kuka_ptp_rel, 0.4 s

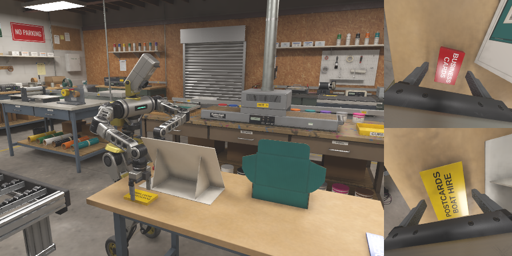R joints 85 52 -107 57 -81 72 -2, 521 -445 32, 0 0 -100, -11 99 0, 110. L joints 80 -6 -100 81 -99 80 -85, 362 -111 33, 0 0 -100, 11 -99 0, 90. Torso joints 399. Base. Camera 1389 -1299 638, -54 81 -23, 83 55 0

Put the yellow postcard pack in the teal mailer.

R: PTP_REL {A1 -1.86, A2 -0.57, A3 0.03, A4 -0.90, A5 0.11, A6 -1.69, A7 -0.32}
L: PTP_REL {A1 -1.53, A2 -0.38, A3 -1.34, A4 -1.43, A5 -1.11, A6 -1.49, A7 -0.53}
